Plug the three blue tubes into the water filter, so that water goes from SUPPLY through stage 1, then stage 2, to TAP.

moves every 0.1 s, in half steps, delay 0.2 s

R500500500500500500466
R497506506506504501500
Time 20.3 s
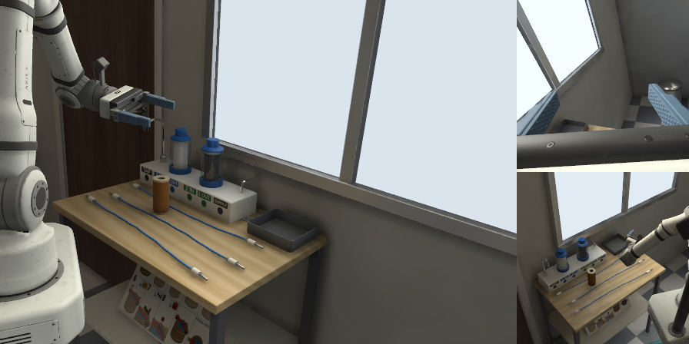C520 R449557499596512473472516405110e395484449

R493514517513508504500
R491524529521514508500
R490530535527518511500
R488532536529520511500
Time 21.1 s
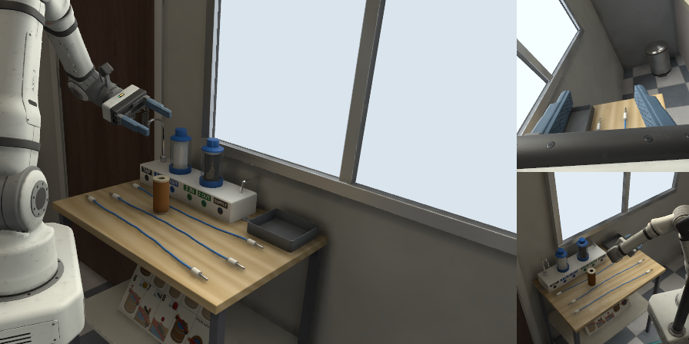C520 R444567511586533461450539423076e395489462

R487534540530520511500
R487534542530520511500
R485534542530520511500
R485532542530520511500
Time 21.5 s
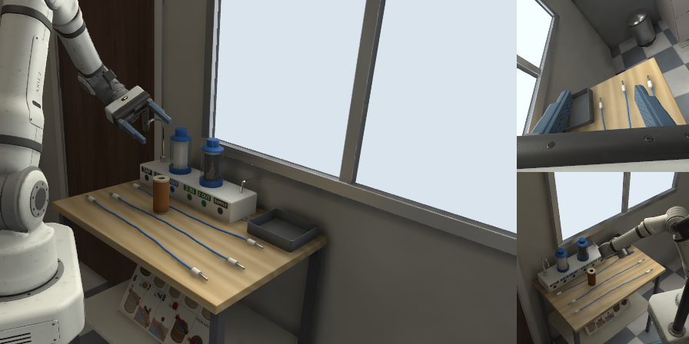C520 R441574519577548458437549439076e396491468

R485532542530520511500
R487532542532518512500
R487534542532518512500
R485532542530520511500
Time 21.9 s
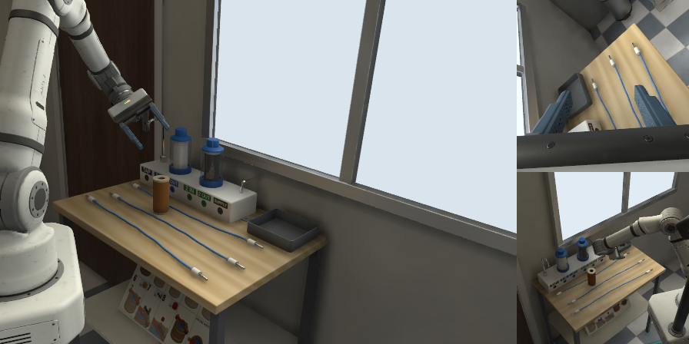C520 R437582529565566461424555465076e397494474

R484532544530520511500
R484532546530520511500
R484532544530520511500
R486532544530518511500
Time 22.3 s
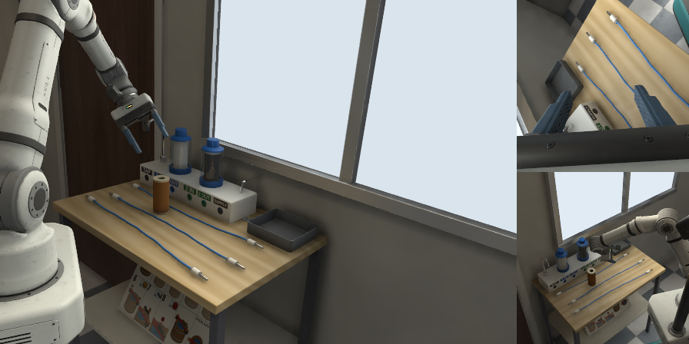C520 R434590539553579468416553491076e398496478

R486532546530518511500
R486530546532520512500
R486530546532520512500
R486532544530520511500
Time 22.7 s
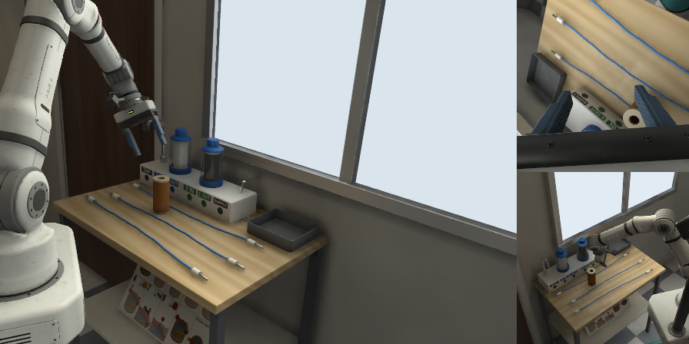C520 R430597549541589481412544515076e400498480

R489534543530520511500
R490536543530518511500
R493538541530518511500
R493540539530520511500
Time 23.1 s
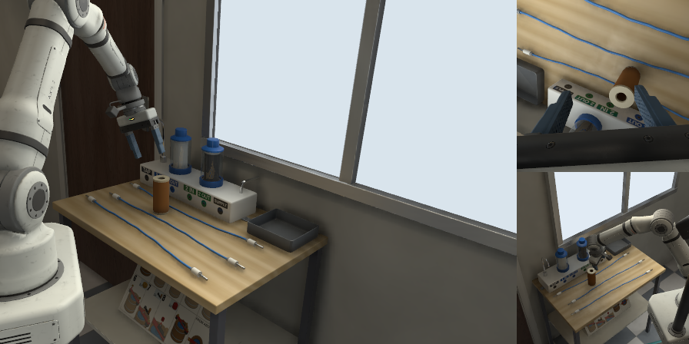C520 R428604559532595496413531537076e401499482

R496540536530520511500
R498540532530518511500
R503540527531518509500
R504538521525516508500
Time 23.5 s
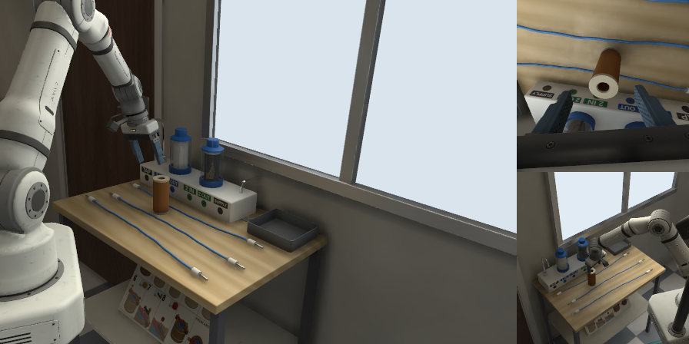C520 R427613567524596514418513555076e403501485

R505536515517510507500
R505526509510506504500
hold
R500500500
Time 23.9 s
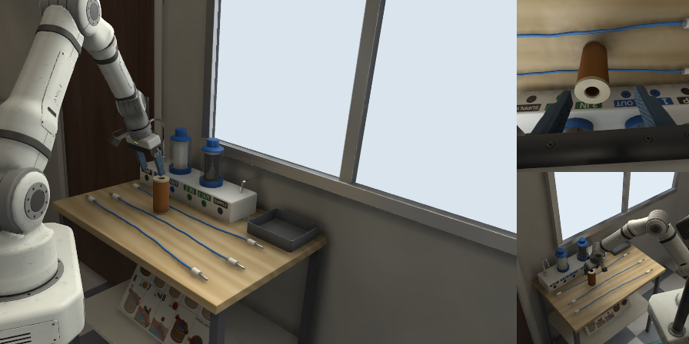C520 R428621570521595525423500564076e405503487

hold
hold
R511514498
R523534494
R529552497
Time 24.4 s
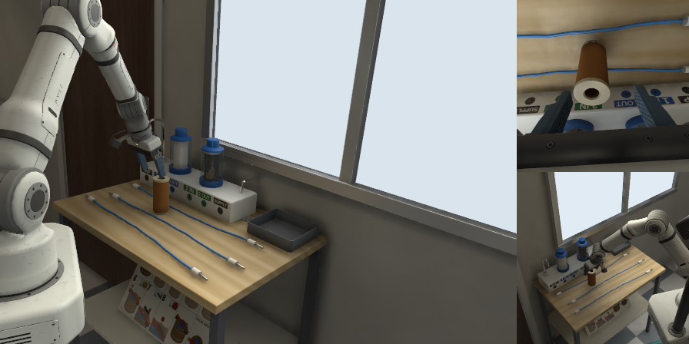C520 R428621571521594525423500564076e405504488

R525558506
R517554509502500500500
R510542510
R505524507
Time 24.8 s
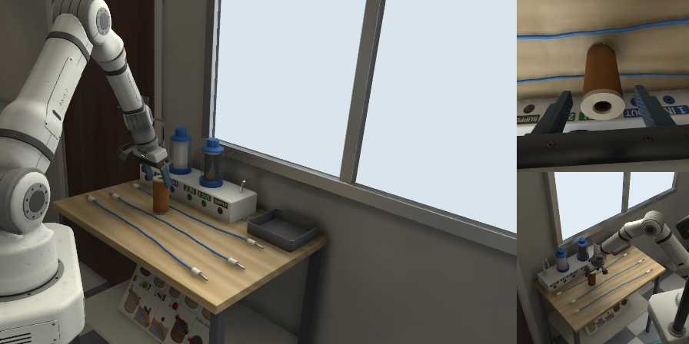C520 R433631570521594525423500564076e408508492

hold
R500502500
R500500498500500500470
hold
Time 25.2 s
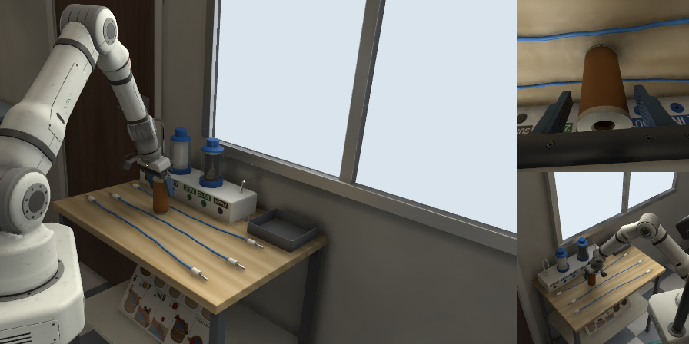C520 R434637572521594526423500564076e410512496

hold
hold
hold
hold
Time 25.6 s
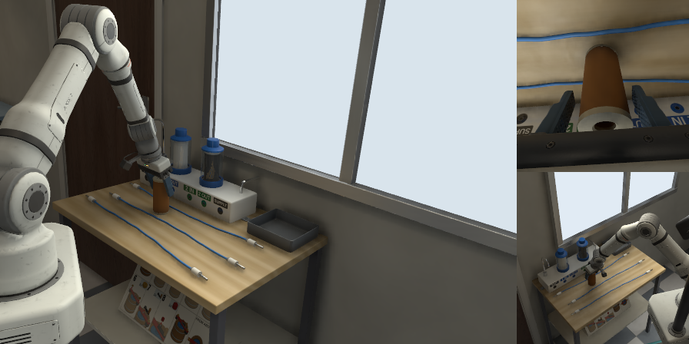C520 R434637572521594526423500564061e410512496

hold
hold
R500478500500500500496
R502456500
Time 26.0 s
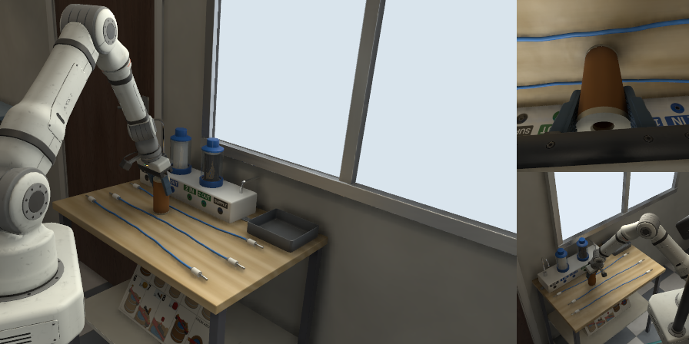C520 R434637572521594526423500564049e410512496

R511438496
R524432490
R548436478
R571448468
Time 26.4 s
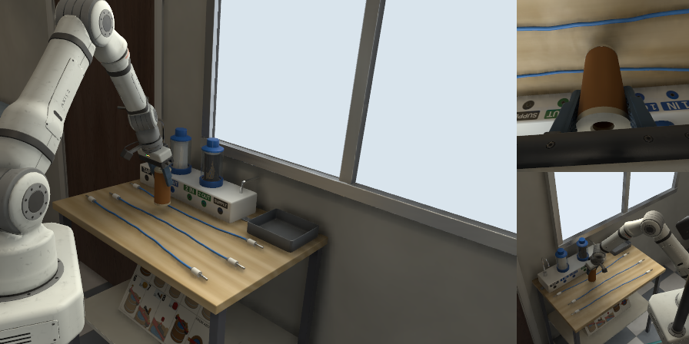C520 R436627571521594526423500564049e410508492

R586466462
R592480461
R596490462
R596494460
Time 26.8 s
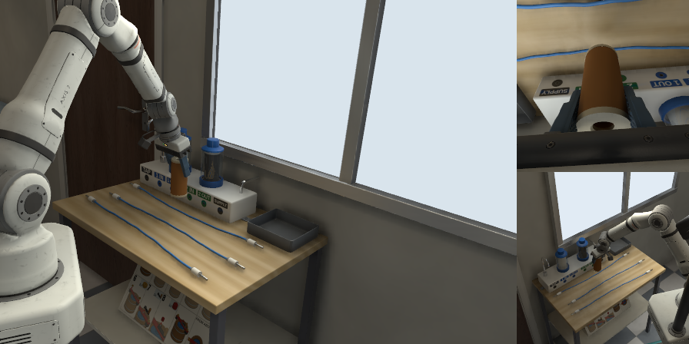C520 R455617564520594526423499564049e417502482

R597494458
R596494460
R596494462498500498500
R596494464
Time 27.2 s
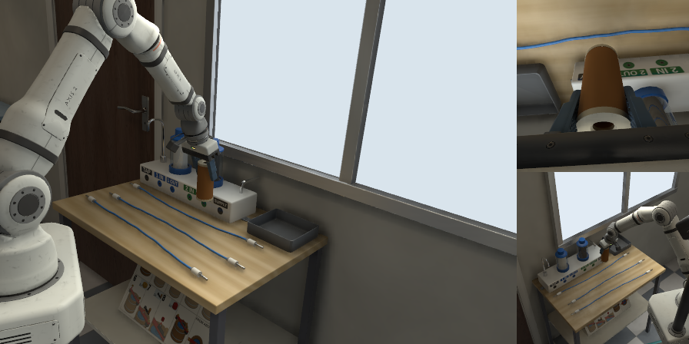C520 R473616556520594526423499564049e424502479

R597494466
R600494473
R601494481
R600498487
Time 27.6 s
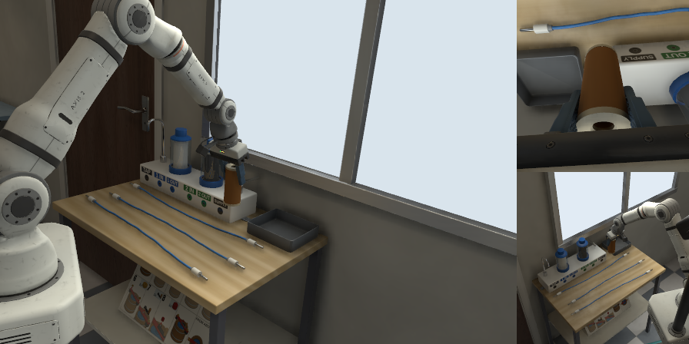C520 R495615549521594526423500563049e434504476

R597512491
R588530495
R557554498
R522572500
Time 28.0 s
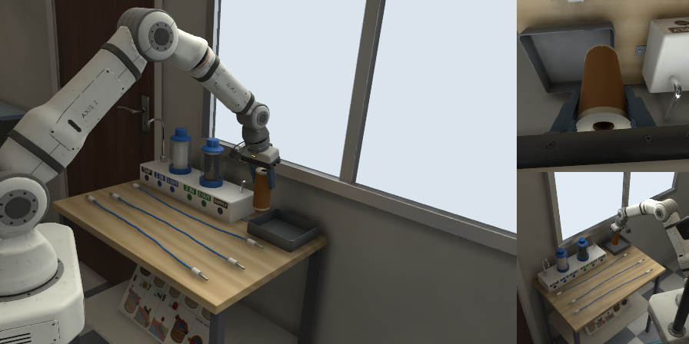C520 R518618547521594526423500563049e449514477

R502570500
R498558500
R498542500
R498528500
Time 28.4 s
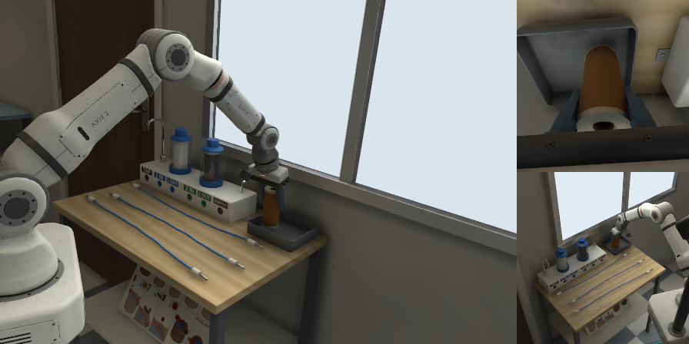C520 R522633547521594526423500564049e454522481

R498512500
hold
hold
R500502500500500500527
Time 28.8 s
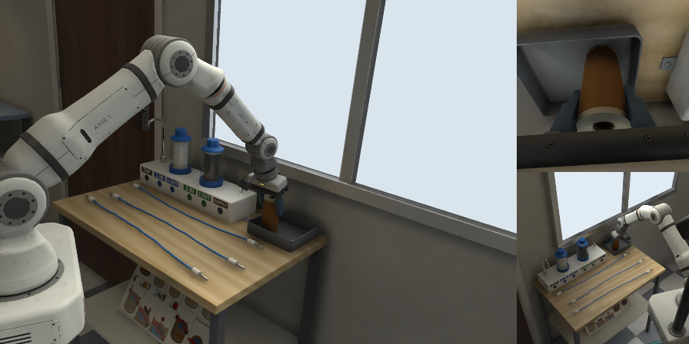C520 R521636547521594526423500564049e455524481

hold
hold
R500500500
hold
hold
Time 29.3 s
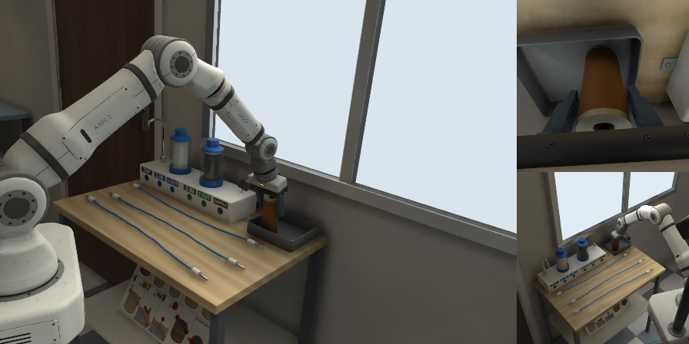C520 R521637547521594526423500564068e455524482

hold
hold
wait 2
R493470493
R484440485500498500460
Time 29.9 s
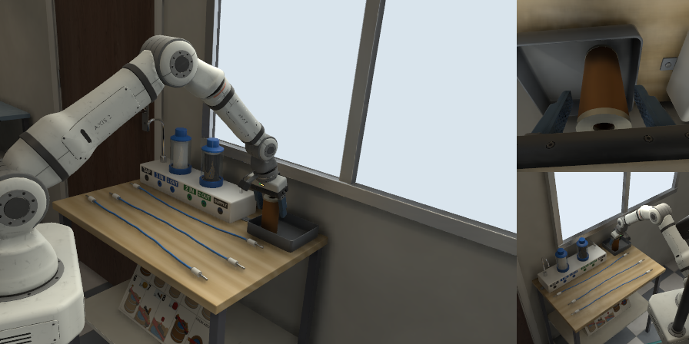C520 R521637547521594526423500564076e455524482

R471422483500490500460
R455424490498480500460
R429450512498472500500
R407482533498468500500
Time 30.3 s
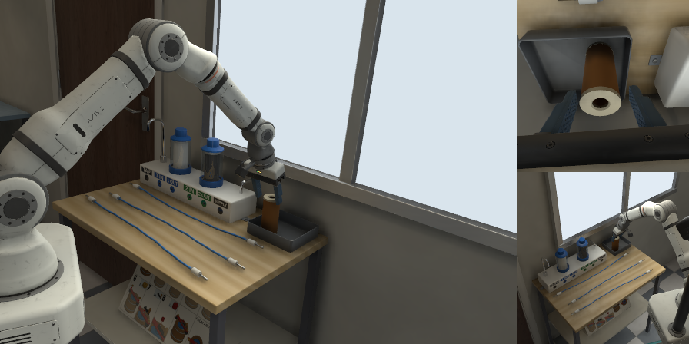C520 R515622544520594527418501557054e449513476

R399504543496466499500
R399510545496466499500
R399512545498466498500
R399512545500466498500
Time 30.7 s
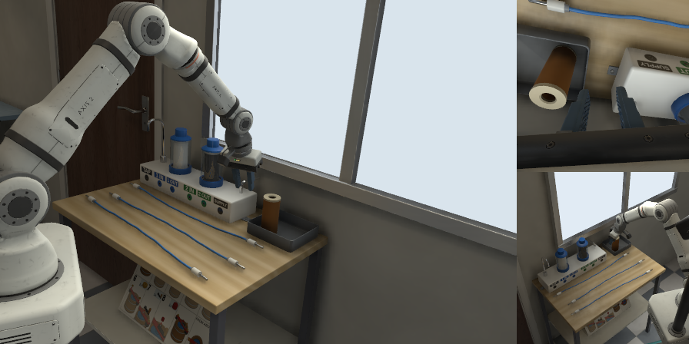C520 R494621552513595529406502535032e439509478

R399514545500466500500
R401514546498464500500
R399514545498464498500
R399514545498466498500
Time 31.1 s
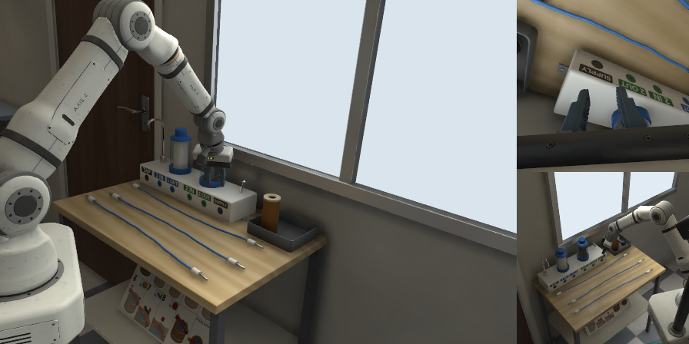C520 R475623560508595531401504513032e433508481

R399512545500466498500
R399512545500466498500
R399512545500466498500
R400512548500466498500
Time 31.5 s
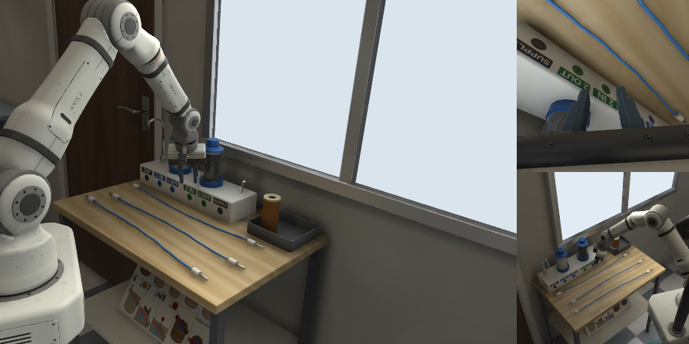C520 R452626570501595532401506486032e425508487

R404514552500466498500
R407514557500466498500
R414512564500466498500
R420512573500464498500
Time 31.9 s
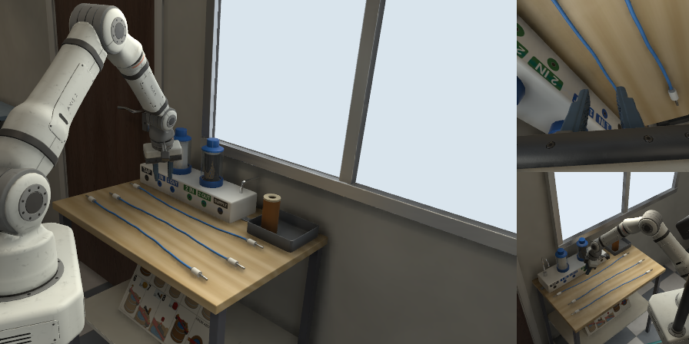C520 R428630582494595531409508458032e414513496

R429514581500464500500
R437516584500466498500
R445520584502468498500
R450528577502470498500
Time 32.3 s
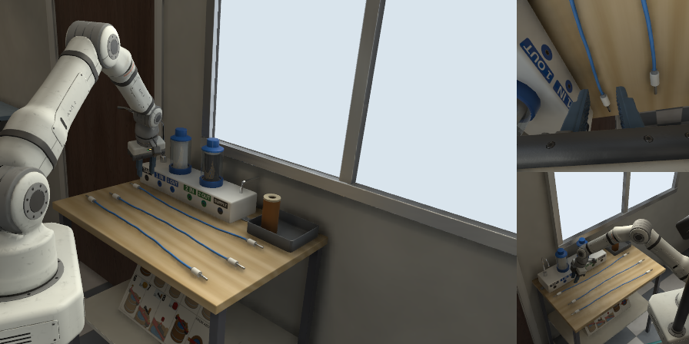C520 R412633599488595528424509436032e408525507

R466538555502478498500
R480542531502488500500
R492526513
hold
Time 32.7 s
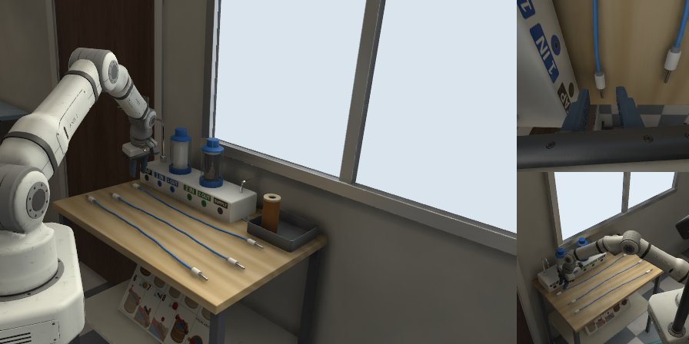C520 R404639611484595526435510424032e405536514

R500498500500500500500
hold
hold
R501518508498502498496
